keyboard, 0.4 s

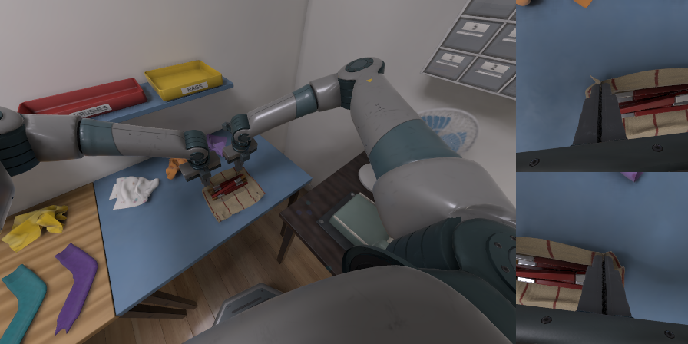R -87 577 520, -15 96 22, 82 0 58, 2. L -215 575 434, -14 97 22, 83 -1 56, 2. Base. Head -23 49. Camera 650, 0 76 65, 100 0 0

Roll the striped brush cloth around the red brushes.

R> d8 r1 s11 i7 j5 z2 L> d7 r2 s9 i7 j5 x1
